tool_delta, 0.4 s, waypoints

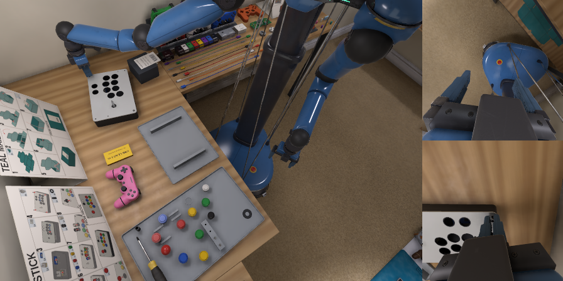R -519 875 815, 0 100 0, -50 0 87, 8. L 427 1024 458, 0 100 0, -89 0 45, 94. Base. Camera 1734, 7 88 47, 100 -8 0

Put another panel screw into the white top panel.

R501499503500499500492 B500500500
